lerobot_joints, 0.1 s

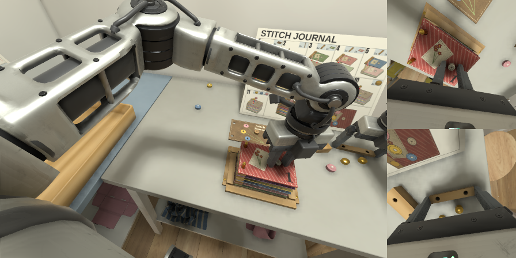R joints 78 30 -85 46 -98 72 11, 626 -293 15, 17 2 -99, 10 -99 0, 103. L joints 97 3 -103 86 -82 78 110, 411 -57 85, 1 0 -100, 48 -88 0, 27. Torso joints 344. Base. Head 25 46. Camera 113 34 438, 63 30 -72, 43 -90 0
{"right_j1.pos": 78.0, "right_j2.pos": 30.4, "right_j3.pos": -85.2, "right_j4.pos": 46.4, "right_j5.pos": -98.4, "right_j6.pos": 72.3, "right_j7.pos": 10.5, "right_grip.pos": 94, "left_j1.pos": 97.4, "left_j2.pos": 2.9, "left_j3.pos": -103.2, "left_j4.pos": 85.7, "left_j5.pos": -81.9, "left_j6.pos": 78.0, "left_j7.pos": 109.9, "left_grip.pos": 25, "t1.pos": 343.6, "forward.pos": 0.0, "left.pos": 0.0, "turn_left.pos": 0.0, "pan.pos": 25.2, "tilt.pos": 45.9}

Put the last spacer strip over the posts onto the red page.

{"right_j1.pos": 78.4, "right_j2.pos": 30.6, "right_j3.pos": -85.1, "right_j4.pos": 46.8, "right_j5.pos": -98.4, "right_j6.pos": 72.7, "right_j7.pos": 10.7, "right_grip.pos": 85, "left_j1.pos": 97.8, "left_j2.pos": 3.0, "left_j3.pos": -102.9, "left_j4.pos": 85.8, "left_j5.pos": -81.6, "left_j6.pos": 78.3, "left_j7.pos": 109.9, "left_grip.pos": 25, "t1.pos": 343.7, "forward.pos": 0.0, "left.pos": -0.1, "turn_left.pos": 0.0, "pan.pos": 25.2, "tilt.pos": 45.9}
